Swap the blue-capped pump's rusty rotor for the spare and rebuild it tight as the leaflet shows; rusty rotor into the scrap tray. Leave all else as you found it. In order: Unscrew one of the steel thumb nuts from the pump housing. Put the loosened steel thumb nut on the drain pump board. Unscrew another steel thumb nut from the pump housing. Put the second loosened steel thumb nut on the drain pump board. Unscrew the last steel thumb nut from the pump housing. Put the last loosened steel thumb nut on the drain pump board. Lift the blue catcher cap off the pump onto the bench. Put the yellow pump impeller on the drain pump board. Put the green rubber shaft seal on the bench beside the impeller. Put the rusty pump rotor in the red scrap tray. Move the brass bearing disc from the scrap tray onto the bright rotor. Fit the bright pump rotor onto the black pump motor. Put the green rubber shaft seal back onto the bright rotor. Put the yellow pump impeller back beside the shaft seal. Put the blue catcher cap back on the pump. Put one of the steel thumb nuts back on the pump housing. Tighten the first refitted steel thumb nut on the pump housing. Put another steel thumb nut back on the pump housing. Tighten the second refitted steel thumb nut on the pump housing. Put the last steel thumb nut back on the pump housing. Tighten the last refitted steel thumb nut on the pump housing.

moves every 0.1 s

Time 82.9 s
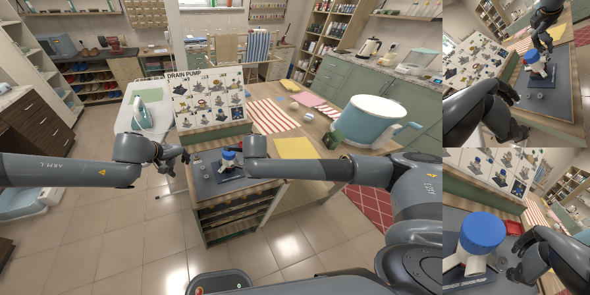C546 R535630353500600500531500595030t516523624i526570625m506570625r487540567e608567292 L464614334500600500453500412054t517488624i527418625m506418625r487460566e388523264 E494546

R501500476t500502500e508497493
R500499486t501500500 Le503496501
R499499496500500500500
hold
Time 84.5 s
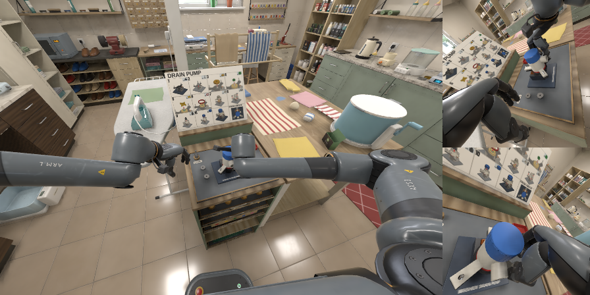C546 R526629355500600500531500595031t517522624i526569625m506570625r487540567e602570297 L464614334500600500453501412054t517488624i527418625m506418625r487460566e389522264 E494546

R511500497i500501500
R514500494e512493492 L501500500
R516500498t499503499e512491492
R517500505
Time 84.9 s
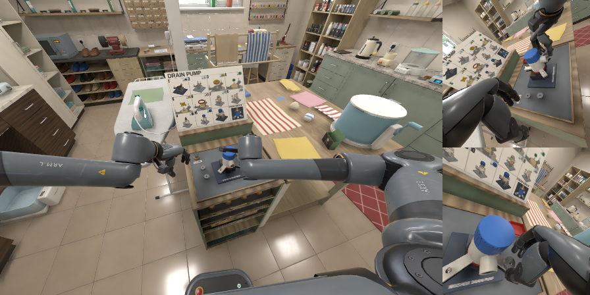C546 R531629354500600500531500595034t517520624i526570625m506570625r487540567e606568294 L464614334500600501453501412054t517488624i527418625m506418625r487460566e389522265 E494546

R516500508t499505499
R506500491t500506499
R496501472
R487500478t500501500
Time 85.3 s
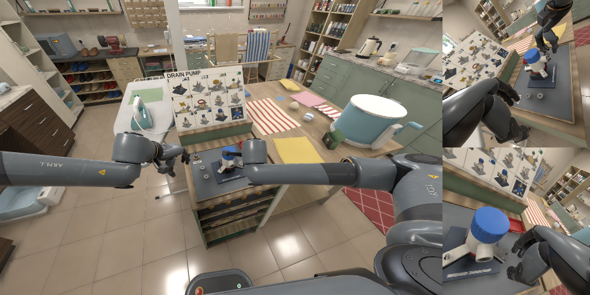C546 R532629348500600500531500595028t516526623i526570625m506570625r487540567e609568291 L464614334500600500453500412054t517488624i527418625m506418625r487460566e389522264 E494546

R483499496t500498501
R479500505
R478500508i500496500
R488500515i499494499e488499511
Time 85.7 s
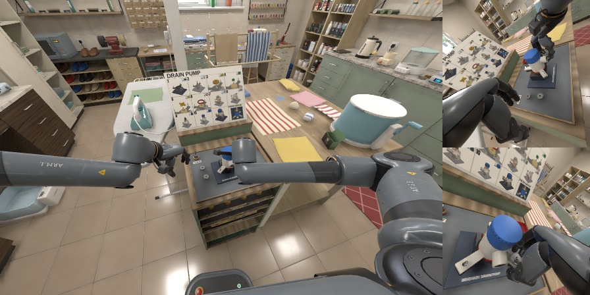C546 R525629350500600500531500595031t516523624i526571625m506572625r487540567e603571295 L464614334500600500453500412054t517488624i527418625m506418625r487460566e389522264 E494546

R499499520i500497500
R507499511i500499500
R511500498i500501500
R515500495
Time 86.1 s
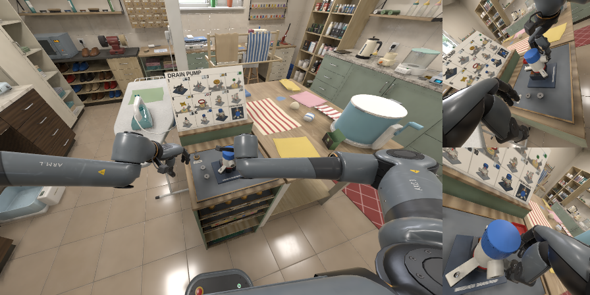C546 R528629354500600500531500595032t518521624i526569625m506570625r487540567e604569296 L464614334500600500453501412054t517488624i527418625m506418625r487460566e389522264 E494546

R517500498t499502499
R517500505t499504499
R515500507 L501500500
R506500491t500505499
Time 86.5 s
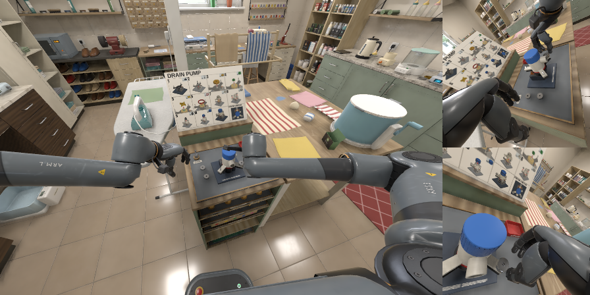C546 R534629354500600500531500595030t516523624i526570624m506570625r487540567e608567292 L464613334500600500453500412054t517488624i527418625m506418625r487460566e389522264 E494546

R495500473
R487500478t501500500
R483500495t500499500e488505510
R479500505e484505514
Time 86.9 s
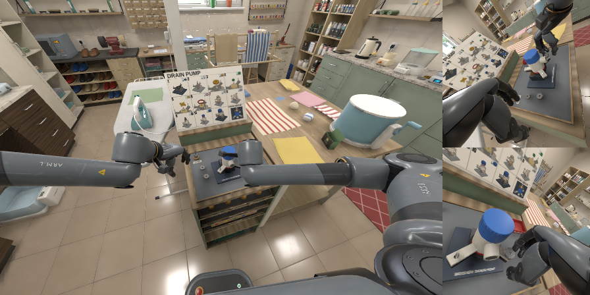C546 R529629349500600500532499595031t517524623i526574625m506570625r487540567e607569293 L464613334500600501453501412054t517488624i527418625m506418625r487460566e389522265 E494546

R478500508i500496500e483505514
R488500515i499494500e489502509
R499499521i500497500e495498505
R507499511
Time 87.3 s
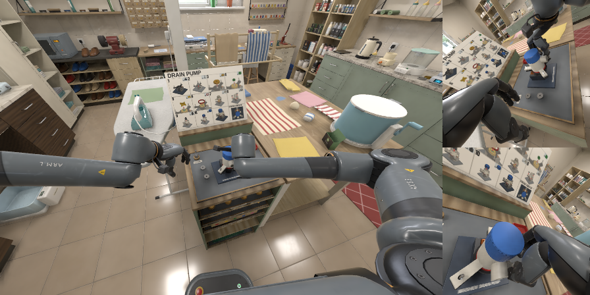C546 R526629355500600500531500595030t517523623i526569625m506570625r487540567e602570297 L464614334500600500453501412054t517488624i527418625m506418625r487460566e389522265 E494546

R511500498i500501500
R514500495t500501500
R517500498t499502500 L500500500
R519500505
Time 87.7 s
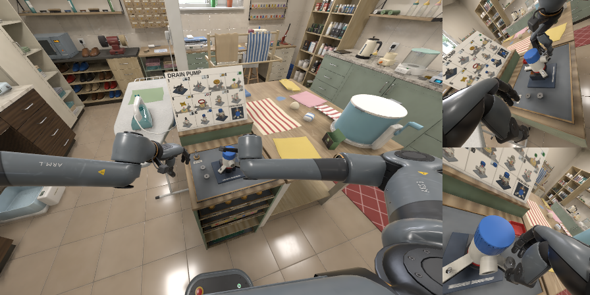C546 R531629354500600500531500595034t517520624i526570625m506570625r487540567e606568294 L464613334500600500453501412054t517488624i527418625m506418625r487460566e389522264 E494546

R516500507t499505500 L501500501
R507501491t499506500 L501500501
R495501473t500503500
R487500479t500499500
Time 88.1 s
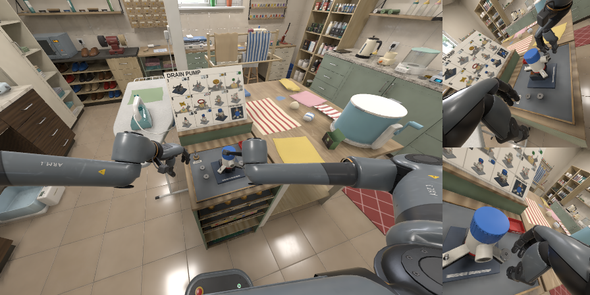C546 R532629348500600500531500595029t516525624i526570625m506570625r487540567e609568291 L464613334500600500453500412054t517488624i527418625m506418625r487460566e389522264 E494546

R482499495e489504510
R479500505e483503515 L499500500
R478500508i500496499
R488500515i499494499
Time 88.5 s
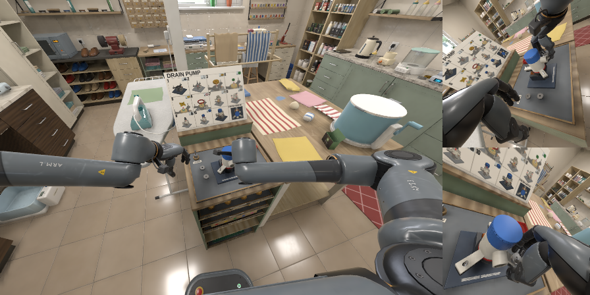C546 R525629350500600500531500595031t516523624i526571625m506572625r487540567e603570295 L464614334500600500453500412054t517488624i527418625m506418625r487460566e389522264 E494546

R499499521
R508499511i500499500
R511500498i500501500
R514500495t500502500
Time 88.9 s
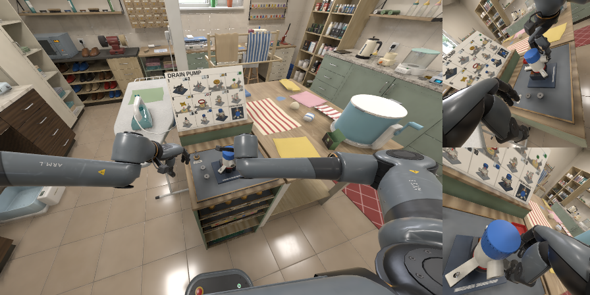C546 R528629354500600500531500595032t518521624i526569625m506570625r487540567e604569296 L464614334500600500453501412054t517488624i527418625m506418625r487460566e389522264 E494546

R517500498t499503499
R517500505
R516500508t499505499 L501500500
R510500493t500506499
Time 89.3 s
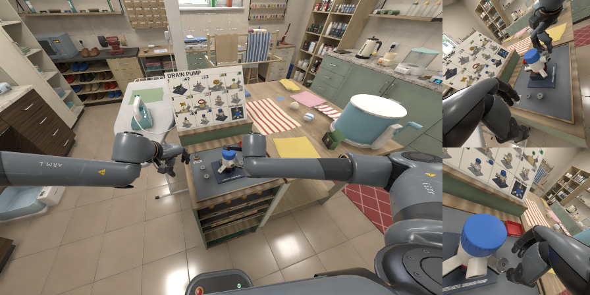C546 R534629355500600500531500595030t516523623i526570625m506570625r487540567e608567292 L464614334500600500453501412054t517488624i527418625m506418625r487460566e389522264 E494546

R504500477t500505500
R500500480t500501500e506496495
R500500492t500499500e502497499
hold
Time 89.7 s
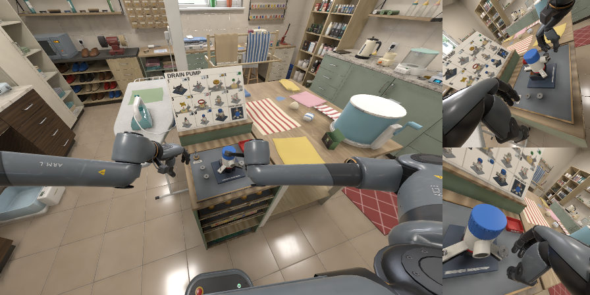C546 R535629348500600500531500595029t516525623i526570625m506570625r487540567e610566290 L464613334500600501453501412054t517488624i527418625m506418625r487460566e389522265 E494546

hold
R500500500
hold
hold
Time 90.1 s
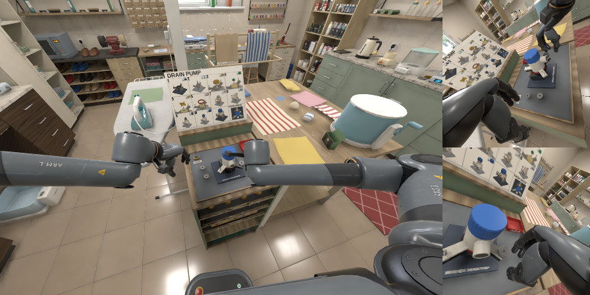C546 R535629348500600500531500595029t516524623i526570625m506570625r487540567e610567290 L464614334500600500453500412054t517488624i527418625m506418625r487460566e389522264 E494546

hold
R495500498
R491500497
R487499499
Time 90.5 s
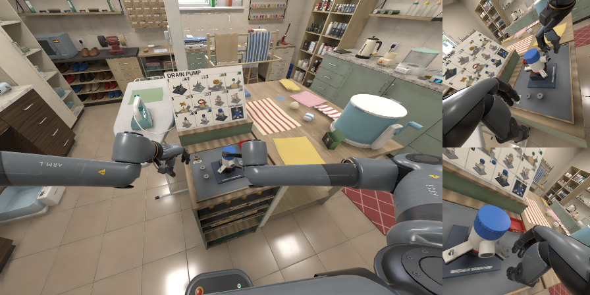C546 R532629347500600500531500595029t516524623i526570625m506570625r487540567e609567291 L464614334500600500453500412054t517488624i527418625m506418625r487460566e389522264 E494546

R484499502
R480500504
R479500506 L499500500
R488500515i499494499
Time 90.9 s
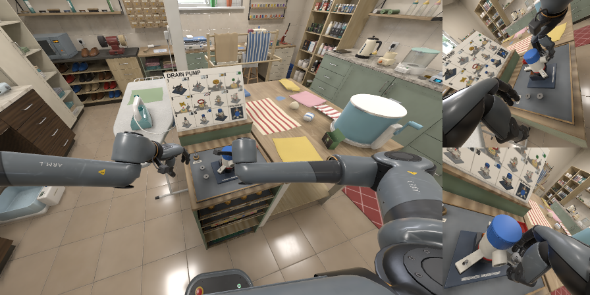C546 R525629350500600500531500595031t516524623i526571625m506572625r487540567e603570295 L464614334500600500453500412054t517488624i527418625m506418625r487460566e389522264 E494546

R499499521
R507499511i500499500
R511500497i500501500e509492495
R515500494t500501500e512492492
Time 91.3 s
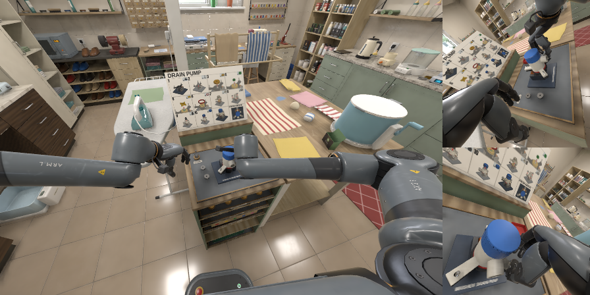C546 R528629353500600500531500595031t518522624i526570624m506570625r487540567e604569296 L464614334500600500453501412054t517488624i527418625m506418625r487460566e389522264 E494546

R517500498
R517500505t499503500
R515500508
R506500490t500504500
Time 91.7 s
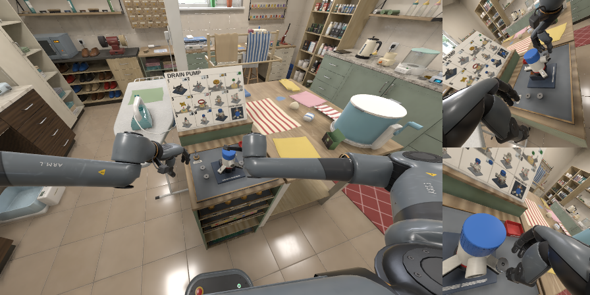C546 R534629354500600500531500595030t517523624i526570624m506570625r487540567e608567292 L464614334500600500453500412054t517488624i527418625m506418625r487460566e389522264 E494546

R495500472
R487500479t501500500
R483500496t500499500
R479500505
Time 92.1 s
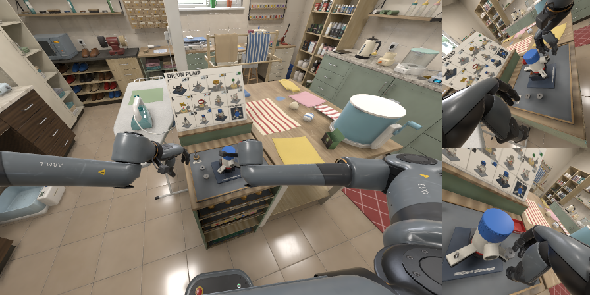C546 R529629349500600500532499595032t517524624i526574625m506570625r487540567e607569293 L464613334500600501453501412054t517488624i527418625m506418625r487460566e388522265 E494546

R478500508i500496500e483504514
R488500515i499494500e489499510
R499499520e494497506
R507499511i500499500
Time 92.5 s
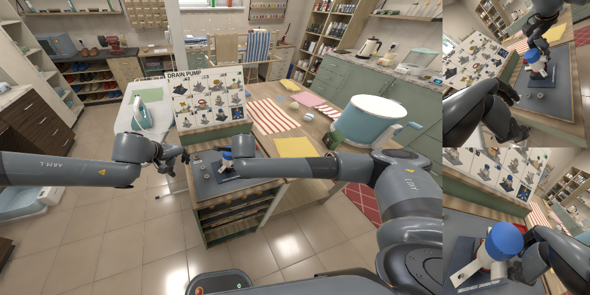C546 R526629355500600500531500595030t517523624i526569625m506570625r487540567e603570297 L464614334500600500453501412054t517488624i527418625m506418625r487460566e389522265 E494546

R511500497i500501500
R514500495
R517500498
R518500505t499503499
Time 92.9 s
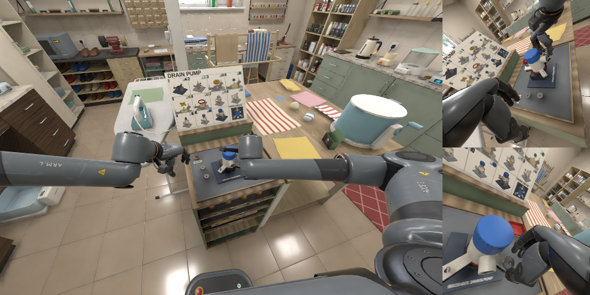C546 R532629353500600500531500595033t517521624i526570625m506570625r487540567e606568294 L464614334500600500453501412054t517488624i527418625m506418625r487460566e389522265 E494546

R515500507t499504499
R505500490
R494500472t500501500
R487500478
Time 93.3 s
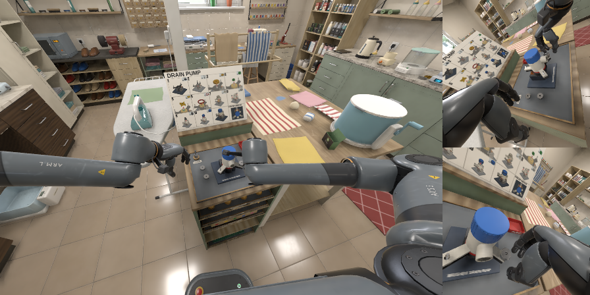C546 R532629347500600500531500595029t516524623i526570625m506570625r487540567e609568291 L464614334500600500453500412054t517488624i527418625m506418625r487460566e389522264 E494546

R483500495e489504510
R479500505
R478500508i500495499
R487500515i499493499
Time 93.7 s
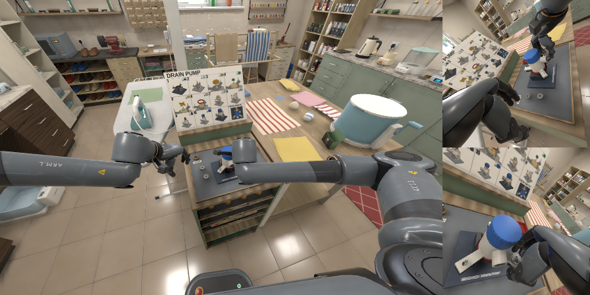C546 R525629350500600500532500595031t516524623i526571625m506572625r487540567e603570295 L464614334500600500453500412054t517488624i527418625m506418625r487460566e389522264 E494546

R499499521i500496499
R507499512i500499500
R511500497i500501500
R515501494t500501500
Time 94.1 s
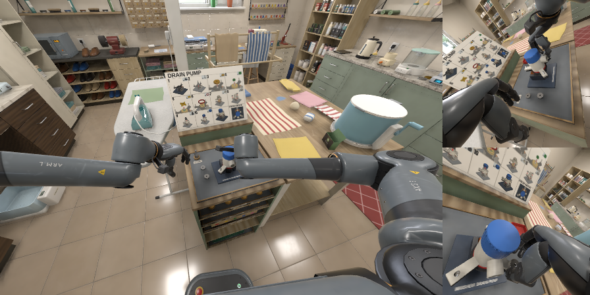C546 R528629353500600500531500595031t517522624i526569625m506570625r487540567e604570296 L464614334500600500453501412054t517488624i527418625m506418625r487460566e389522264 E494546

R517500498t499502500
R517500505
R515500508
R508500493t500503499e508493494
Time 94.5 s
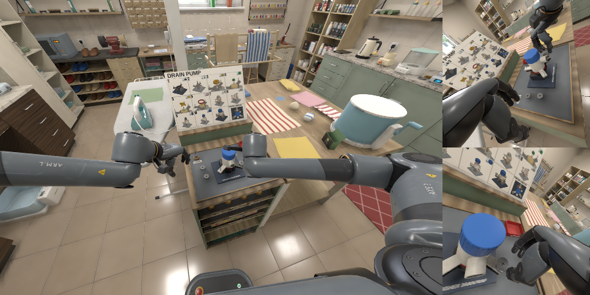C546 R535629355500600500531500595030t516523624i526570625m506570625r487540567e608568292 L464614334500600500453500412054t517488624i527418625m506418625r487460566e389522264 E494546

R502500476t500501500
R500499479
Rt500499500
hold
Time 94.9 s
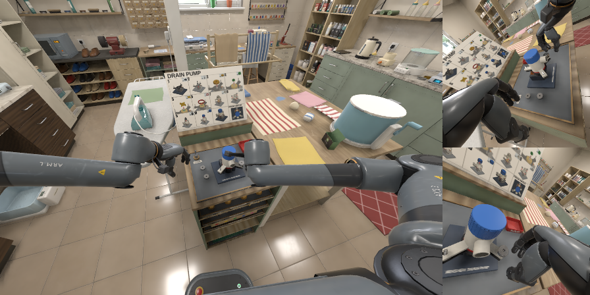C546 R535629348500600500531500595029t516524624i526570625m506570625r487540567e611567290 L464614334500600501453501412054t517488624i527418625m506418625r487460566e389522265 E494546

R500501501
hold
hold
R495499498
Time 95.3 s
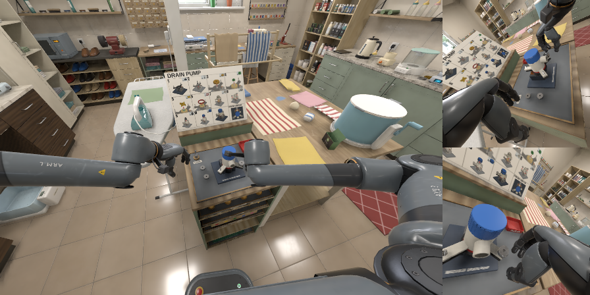C546 R534629348500600500531500595030t516524623i526570625m506570625r487540567e610567290 L464614334500600500453500412054t517488624i527418625m506418625r487460566e389522264 E494546

R490499497
R486500500
R483500504
R479500505
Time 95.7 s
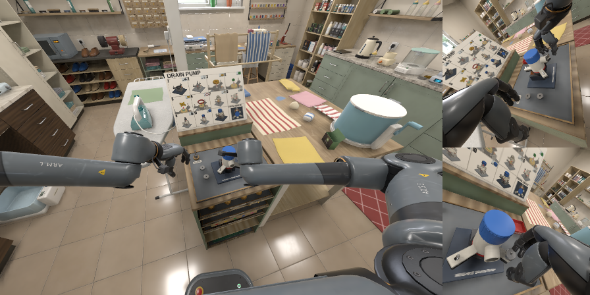C546 R528629349500600500532500595032t516523623i526574625m506570625r487540567e606569293 L464614334500600500453500412054t517488624i527418625m506418625r487460566e389522264 E494546

R479500506
R489500514i500495499
R500499520i500498500
R507499512
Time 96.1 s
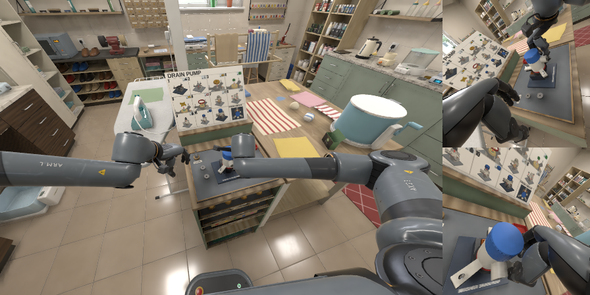C546 R526629355500600500531500595031t517522623i526569624m506570625r487540567e602571297 L464614334500600500453501412054t517488624i527418625m506418625r487460566e389522265 E494546

R511500498i500501500e509493495
R514500494
R516499498t499503500
R517500505
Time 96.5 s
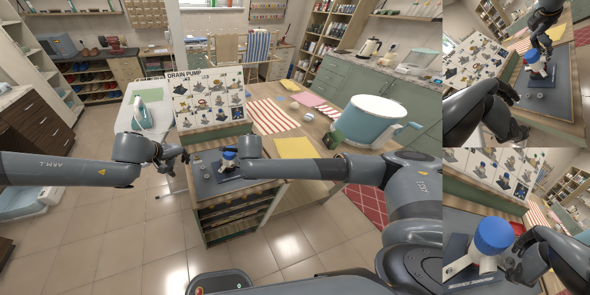C546 R531628354500600500531500595034t517520624i526570624m506570625r487540567e606568294 L464613334500600501453501412054t517488624i527418625m506418625r487460566e389522265 E494546

R516500507t499505500
R507500491
R496500473
R487500478t500500499
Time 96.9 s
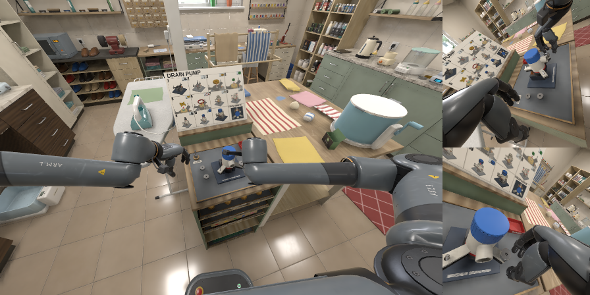C546 R532628348500600500531500595029t517525624i526570624m506570625r487540567e609568291 L464614334500600500453500412054t517488624i527418625m506418625r487460566e389522264 E494546

R482500495t500499500
R479500505i500499500
R478501508i500495500e484503514
R488500515i499494500
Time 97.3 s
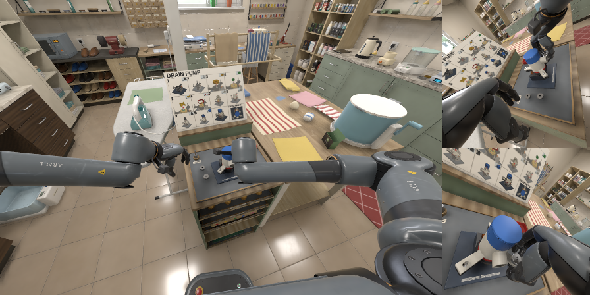C546 R525629350500600500531500595031t516524624i526571625m506572625r487540567e603570295 L464614334500600500453500412054t517488624i527418625m506418625r487460566e389522264 E494546

R499499520
R507499511i500499500
R511500498i500501500
R514500495
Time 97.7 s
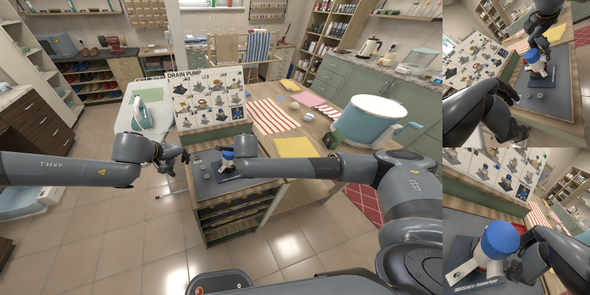C546 R528629354500600500531500595031t517522624i526569625m506570625r487540567e604569296 L464614334500600500453501412054t517488624i527418625m506418625r487460566e389522264 E494546

R516500498
R517500505t500503499
R515500508
R508500493t501503499
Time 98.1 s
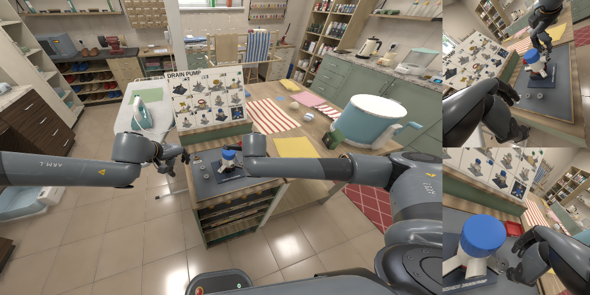C546 R534628355500600500531500595030t517523623i526570625m506570625r487540567e608568292 L464614334500600500453500412054t517488624i527418625m506418625r487460566e389522264 E494546

R501500477
R491501483e498500502
R483501499500503500500t500499501e486507512
R483501507500516500500e473514520
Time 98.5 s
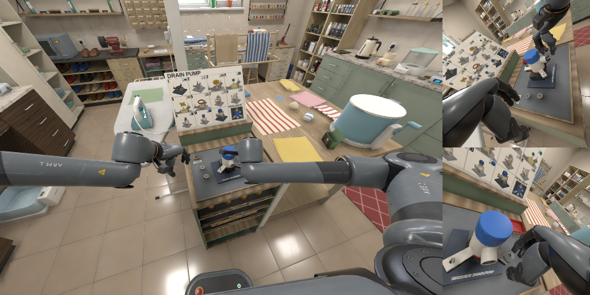C546 R530629350500600500536500593030t517524624i526570625m506570625r487540567e607569293 L464613334500600501453501412054t517488624i527418625m506418625r487460566e389522265 E494546

R488501506500528500500t500501501i500496500m500497500
R494500502500521500500t500507500i499494500m500491500
R498499500500508500500i499494500m500490500
Rt500507500i499494500m500495500
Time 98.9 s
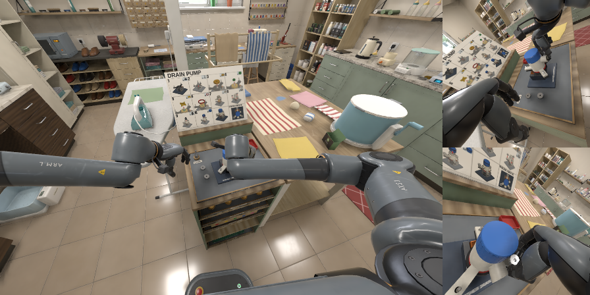C546 R528629351500600500557500582019t517529624i525565625m506564625r487540567e599574298 L464614334500600500453500412054t517488624i527418625m506418625r487460566e389522264 E494546

Rt500505500i499494500m500500499
Rt500506498i500496499m500496498
Rt501510496i500494497m500493497r500500497
Rt501511496
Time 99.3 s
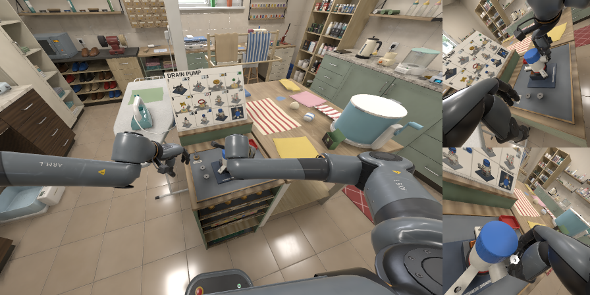C546 R528629351500600500557500582016t517530623i525563625m506563624r487540565e598574298 L464614334500600500453500412054t517488624i527418625m506418625r487460566e389522264 E494546

R500500499500497500500r500500497
R500500500500480500500r500500497
R500500500500462500500r500500497
R500499499500453500500t501511497i499494499r500500497e532475479
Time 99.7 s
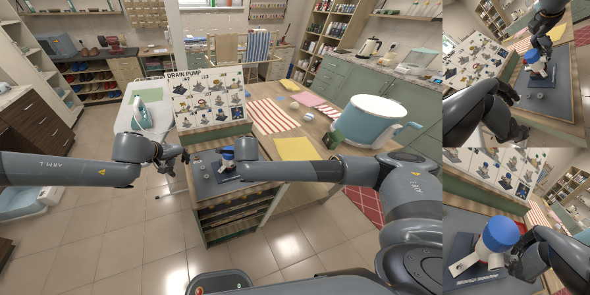C546 R527629351500600500523500597016t517530623i525564624m506562624r487540561e604570295 L464614334500600500453500412054t517488624i527418625m506418625r487460566e389522264 E494546

R501499499500454500500t502513497i499493499m500494498r500500497
R500497500501471501500t502514496i499492498m500493497
R500496500500490501500r500501497
Rt501512497i499493498m500493498
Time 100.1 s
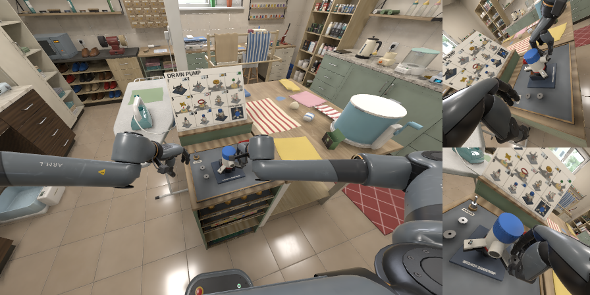C546 R528628351500600500488500599015t517531623i525563625m506562624r487541558e612563289 L464614334500600500453500412054t517488624i527418625m506418625r487460566e389522264 E494546

Rt501510497i500494498m500495498
R500499500r500501499
Rm500495498
Rr500501499
hold
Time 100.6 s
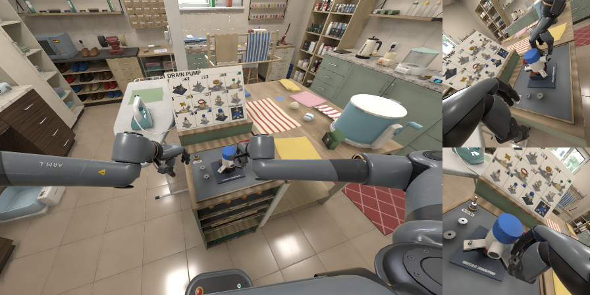C546 R528628351500600500488500599016t517530623i525563625m506562624r486542557e612563289 L464614334500600500453500412054t517488624i527418625m506418625r487460566e389522264 E494546

hold
R500497500
R500492499
R500484499
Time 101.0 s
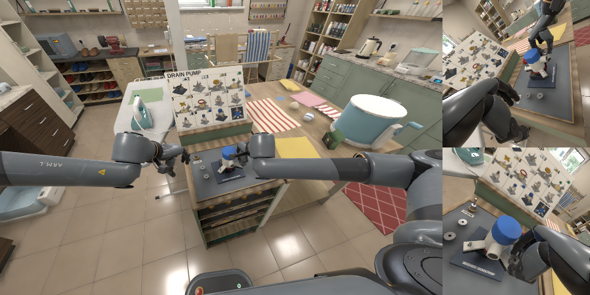C546 R527626351500600500488500599016t517530623i525563625m506562624r486543556e612562289 L464614334500600500453500412054t517488624i527418625m506418625r487460566e389522264 E494546

R502480499
R511491498
R521506495
R525520494e513496483
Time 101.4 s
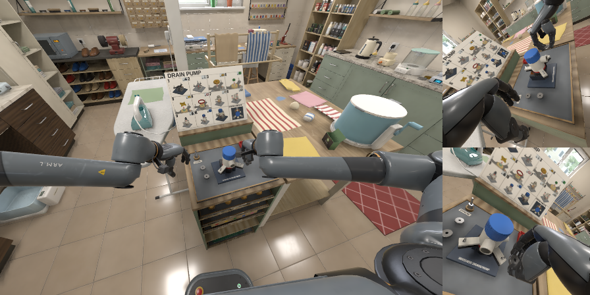C546 R534624350500600500488500599016t517530623i525563625m506562624r486543556e616559285 L464614334500600500453500412054t517488624i527418625m506418625r487460566e389522264 E494546

R523528495e510499486
R521537496
R519542497
R515536497
